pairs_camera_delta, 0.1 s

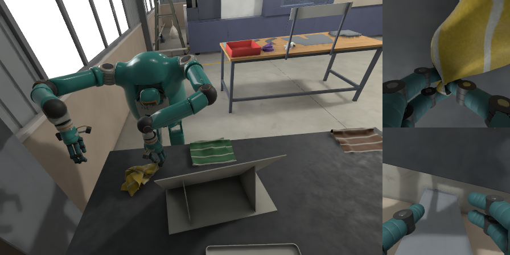R -476 120 822, 10 81 58, 33 53 -78, 50, tips 0 -34 145, 12 33 146, -12 33 146. L -161 173 924, 12 78 61, -94 -12 33, 0, tips 0 8 144, 12 -7 146, -12 -1 145. Base. Camera 720, -9 -79 -61

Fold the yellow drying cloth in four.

R: position x=+0 y=+1 z=+1 rotation rx=+0.1 ry=+0.0 rz=+0.0 grip=+1 thumb thumb_x=+0 thumb_y=+0 thumb_z=+0 index index_x=+0 index_y=+0 index_z=+0 middle middle_x=+0 middle_y=+1 middle_z=+0 | L: position x=-4 y=-20 z=-13 rotation rx=+0.2 ry=+2.0 rz=+1.5 thumb thumb_x=+0 thumb_y=-26 thumb_z=-17 index index_x=+0 index_y=+21 index_z=-11 middle middle_x=+0 middle_y=+20 middle_z=-12
